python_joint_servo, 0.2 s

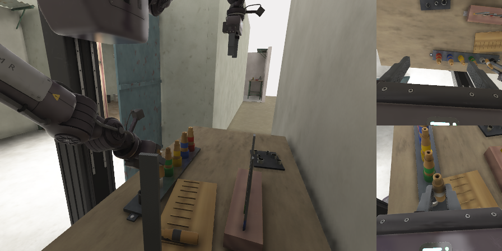R joints 25 58 -99 107 3 1 13, 241 -52 113, 18 76 -62, 98 -10 15, 23. L joints -27 126 31 124 -70 25 146, 398 291 449, 0 0 -100, 0 -100 0, 110. Torso joints 930. Base. Camera 505 -512 379, -33 90 -28, 94 34 2
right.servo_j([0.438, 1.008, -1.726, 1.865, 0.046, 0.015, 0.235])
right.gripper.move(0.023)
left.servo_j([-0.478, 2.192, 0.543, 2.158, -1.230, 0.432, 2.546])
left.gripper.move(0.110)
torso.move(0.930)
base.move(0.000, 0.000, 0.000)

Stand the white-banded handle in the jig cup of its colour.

right.servo_j([0.437, 0.996, -1.733, 1.833, 0.032, 0.077, 0.354])
right.gripper.move(0.000)
left.servo_j([-0.482, 2.191, 0.542, 2.159, -1.226, 0.427, 2.546])
torso.move(0.932)
